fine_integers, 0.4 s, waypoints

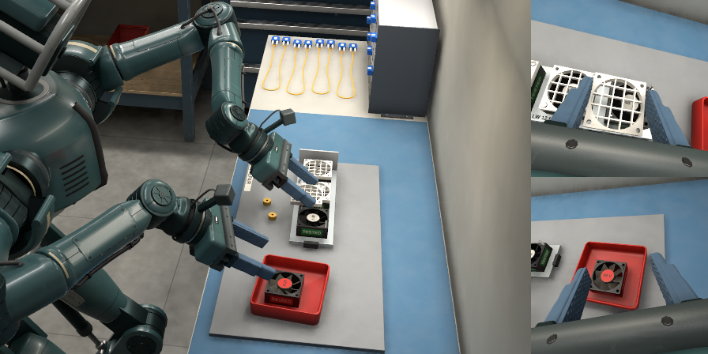R 485 -207 134, 80 20 -57, 24 -97 0, 68. L 549 40 93, 77 -2 -64, -2 -100 1, 59. Base. Camera 563 -1094 917, -7 81 -58, 99 10 2
48457,-20687,13431,-26696,-3293,-13965,6816,54897,4045,9298,28347,-183,13267,5896,0,0,0

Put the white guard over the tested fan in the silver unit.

48320,-21304,13431,-26747,-3287,-13947,6816,55941,1741,8098,28361,-120,13305,5513,45,18,-3
